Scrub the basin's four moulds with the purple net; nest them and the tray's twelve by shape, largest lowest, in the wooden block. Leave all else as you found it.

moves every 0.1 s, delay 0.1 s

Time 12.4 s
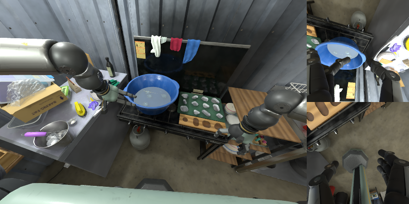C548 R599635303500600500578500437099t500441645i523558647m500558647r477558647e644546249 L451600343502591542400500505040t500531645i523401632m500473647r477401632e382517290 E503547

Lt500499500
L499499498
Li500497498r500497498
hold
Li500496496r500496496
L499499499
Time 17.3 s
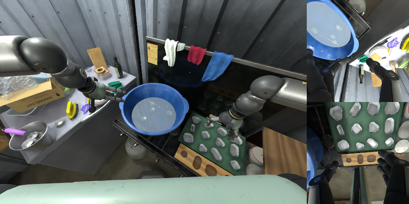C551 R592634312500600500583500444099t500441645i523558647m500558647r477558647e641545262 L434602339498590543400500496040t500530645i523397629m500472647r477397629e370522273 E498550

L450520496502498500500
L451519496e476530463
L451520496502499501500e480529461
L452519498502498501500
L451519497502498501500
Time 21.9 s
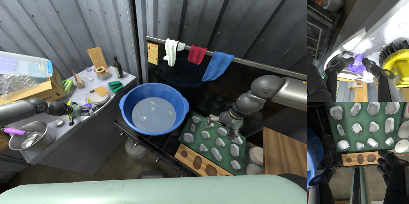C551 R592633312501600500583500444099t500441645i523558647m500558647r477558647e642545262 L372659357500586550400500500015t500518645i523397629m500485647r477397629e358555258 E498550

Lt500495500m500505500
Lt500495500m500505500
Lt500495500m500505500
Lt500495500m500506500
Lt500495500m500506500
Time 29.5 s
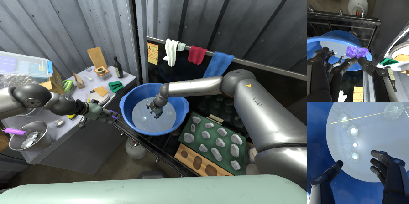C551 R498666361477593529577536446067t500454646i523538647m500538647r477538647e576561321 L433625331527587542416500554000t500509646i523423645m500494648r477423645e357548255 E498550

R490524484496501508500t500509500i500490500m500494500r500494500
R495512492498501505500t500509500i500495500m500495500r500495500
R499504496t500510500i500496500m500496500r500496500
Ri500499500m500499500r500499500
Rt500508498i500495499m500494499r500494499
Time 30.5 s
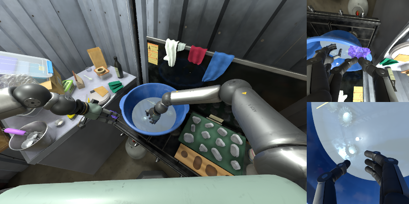C551 R494675356468591525571541443033t500474644i523524646m500524646r477524646e579570319 L433625331527587542416500554000t500509646i523423645m500494648r477423645e357548255 E498550

R500505501t500504500i500496500m500496500r500496500
R499508501t500504500i500495500m500495500r500495500
R499508502t500504500i500495500m500495500r500495500
R499507502t500504500
R499507502t500504500i500498500
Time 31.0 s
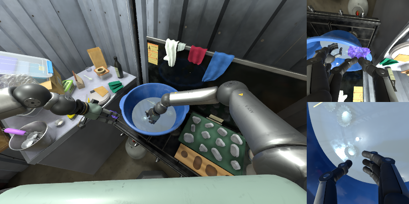C551 R493678357468591525571541443024t500477645i523518646m500518646r477518646e577572319 L433625331527587542416500554000t500509646i523423645m500494648r477423645e357548255 E498550

R499508502t500501500m500499500
R499508502t500504499i500498500m500498500r500498500
R498509502t500501500i500500501m500499500r500499500
R497511503t500501500i500499500
R496514503t500505499i500497499m500497499r500497499
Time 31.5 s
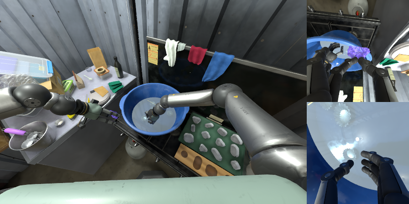C551 R492683359468591525572541443018t500480644i523517647m500516646r477516646e574575319 L433625331527587542416500554000t500509646i523423645m500494648r477423645e357548255 E498550

R495516504t500499500i500499499m500501500r500501500
R495516504t500500501i500501500
R495515504t500499501
R496515503
R496512503
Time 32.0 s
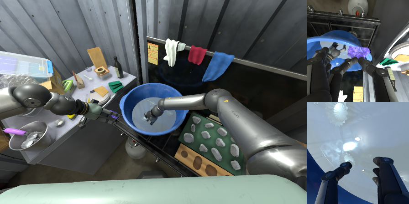C551 R488693362468591525572540443018t500481645i523516646m500517646r477517646e567582317 L433625331527587542416500554000t500509646i523423645m500494648r477423645e358548255 E498550

R498510501
R499508500
R501506499
hold
hold
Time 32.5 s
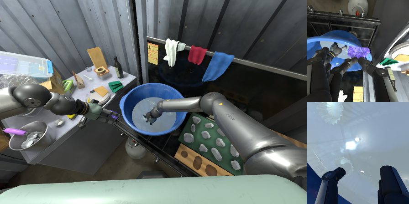C551 R488697362468591525571540443018t500481645i523516646m500517646r477517646e564585316 L433625331527587542416500554000t500509646i523423645m500494648r477423645e358548255 E498550

hold
hold
R500501500
R500503500
R501503499
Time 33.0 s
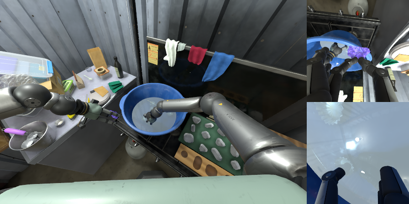C551 R487698363468591525571540443018t500481645i523516646m500517646r477517646e564585316 L433625331527587542416500554000t500509646i523423645m500494648r477423645e357548255 E498550

hold
Ri500502501m500501501r500501501
hold
Ri500503501m500502501r500502501
hold
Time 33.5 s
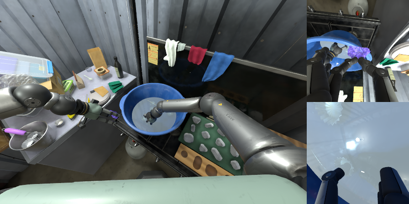C551 R488698363468591525571540443017t500481645i523515646m500516646r477516646e564585317 L433625331527587542416500554000t500509646i523423645m500494648r477423645e357548255 E498550

R501500499m500503501r500503501
R501499499t500503500i500499501m500499501r500499501
Rt500505500i500496501m500496501r500496501
Rt500505500
Rt500505500i500494500m500495500r500495500
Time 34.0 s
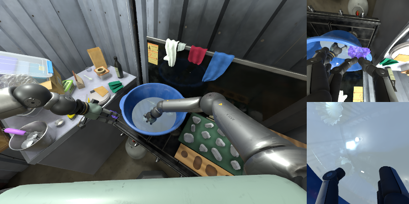C551 R488698362468591525571540443011t500485645i523513647m500513647r477513647e564585316 L433625331527587542416500554000t500509646i523423645m500494648r477423645e358548255 E498550

Rt500505500i500494500m500494500r500494500
Rt500505500i500494500m500494500r500494500
Rt500505500i500494500m500494500r500494500
Rt500505500i500494500m500494500r500494500
Rt500500499i500494499m500499499r500494499
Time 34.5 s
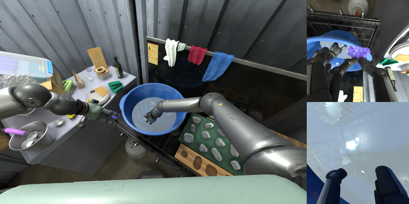C551 R488698362468591525571540443000t500490645i523505647m500507648r477506647e564585316 L433625331527587542416500554000t500509646i523423645m500494648r477423645e358548255 E498550

Rt500504498i500497499m500495498r500498499
Rt500510496i500496498m500492497r500496498
Rt500514494i500495497m500490496r500495497
R500495499t500514494m500489496
R500485499i500496498
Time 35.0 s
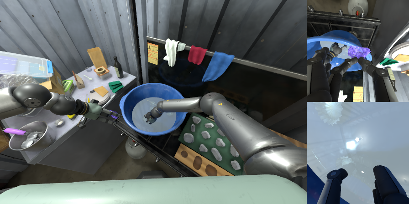C551 R488698362468591525571540443000t500492645i523499645m500507648r477501645e564585316 L433625331527587542416500554000t500509646i523423645m500494648r477423645e358548255 E498550

R501476500
R502470500
R503464502498501502500
R506460506493504507500
R509459510489507512500
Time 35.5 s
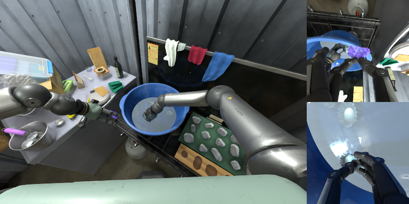C551 R488683363466591523570541441000t500492645i523499645m500507648r477501645e569578319 L433625331527587542416500554000t500509646i523423645m500494648r477423645e358548255 E498550

R512458514485510515500
R512463514484510516500
R509472511485510516500
R507482507484510517500
R506486506480512521500
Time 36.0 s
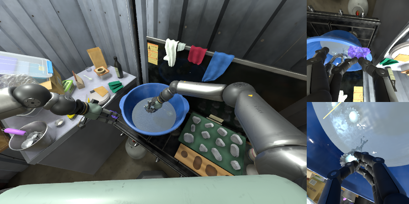C551 R492664369445583508546538420000t500492645i523499645m500507648r477501645e583572317 L433625331527587542416500554000t500509646i523423645m500494648r477423645e357548255 E498550

R507488506478514524500
R507490506477515524500
R506490505477515524500
R506490504478515524500
R505492503483511519500
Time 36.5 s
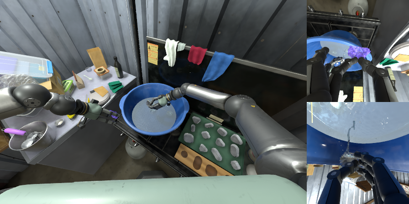C551 R495657373413549498507508401000t500492645i523499645m500507648r477501645e589587310 L433625331527587542416500554000t500509646i523423645m500494648r477423645e357548254 E498550

R503495501491506510500
R500493500501498500500
R499486499512490492500
R500479499521483486500
R503476497526478481500
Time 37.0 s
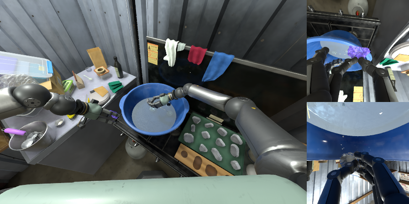C551 R496652374413548496511512401000t500492645i523499645m500507648r477501645e589586310 L433625331527587542416500554000t500509646i523423645m500494648r477423645e357548255 E498550

R506476493526477481500
R511479487522481484500
R518484479518484486500e515464501
R525489471516486488500e524470494
R531493464515487490500e532476487
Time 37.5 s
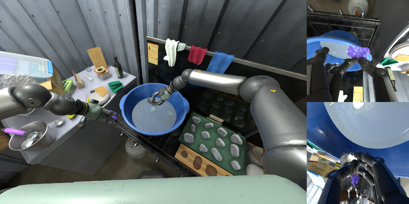C551 R502643367434575494552540424000t500492645i523499645m500507648r477501645e594563315 L433625331527587542416500554000t500509646i523423645m500494648r477423645e357548254 E498550

R533496460514488490500
R533495460514487490500
R532496460514487490500
R532497461513488490500
R532496462513488489500
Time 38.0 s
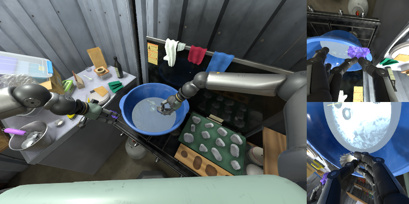C551 R521641345452587504577545454000t500492645i523499645m500507648r477501645e615551303 L433625331527587542416500554000t500509646i523423645m500494648r477423645e357548255 E498550

R528496465512489491500
R523497471510491493500
R515499481506494495500
R507499492503497497500
hold
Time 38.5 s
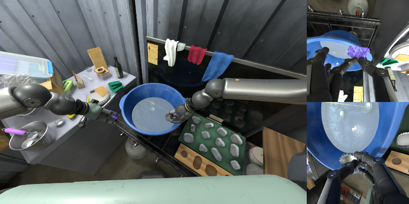C551 R531640333461591513587541472000t500492645i523499645m500507648r477501645e623548295 L433625331527587542416500554000t500509646i523423645m500494648r477423645e357548255 E498550

hold
hold
hold
hold
B500500499
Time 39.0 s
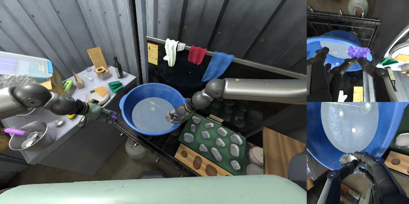C551 R531640333462591513587540472000t500492645i523499645m500507648r477501645e623548295 L433625331527587542416500554000t500509646i523423645m500494648r477423645e357548255 E498550

B500500493
B500500483
B501500472
B501500461
L502499499 B501500452
